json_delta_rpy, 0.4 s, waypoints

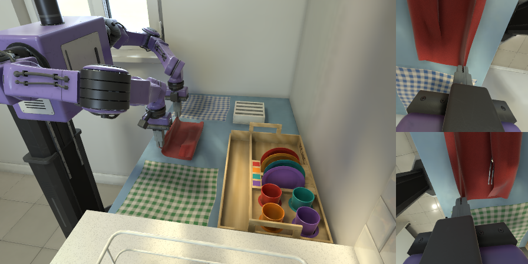R 336 13 870, 0 1 -100, 100 -1 0, 2. L 346 248 870, 0 -1 -100, -100 1 0, 2. Base. Camera 621 -717 1405, -16 83 -54, 98 17 -2

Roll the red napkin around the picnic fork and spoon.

{"right": {"position": {"x": 36.2, "y": -0.9, "z": 28.2}, "rotation": {"roll": -0.2, "pitch": -0.1, "yaw": 0.0}, "grip": 0.03}, "left": {"position": {"x": 35.9, "y": -0.4, "z": 28.4}, "rotation": {"roll": 0.2, "pitch": 0.0, "yaw": 0.0}, "grip": 0.03}}
